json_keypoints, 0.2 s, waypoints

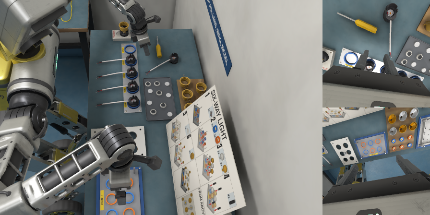R 301 -390 311, 0 0 -100, 0 -100 0, 110. L 431 299 88, 22 4 -97, 16 -99 0, 44. Base. Camera 318 -680 1081, 12 55 -83, 99 -11 7
{"right": {"points": [300.7, -389.7, 430.6, 300.7, -324.7, 310.6, 300.7, -454.7, 310.6]}, "left": {"points": [404.3, 294.0, 205.2, 436.1, 267.1, 88.2, 425.8, 330.2, 88.3]}, "base": [0.0, 0.0, 0.000]}

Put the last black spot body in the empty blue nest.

{"right": {"points": [300.7, -389.6, 430.6, 300.7, -324.6, 310.6, 300.7, -454.6, 310.6]}, "left": {"points": [457.9, 293.9, 206.8, 484.6, 268.0, 88.3, 468.9, 330.0, 88.5]}}
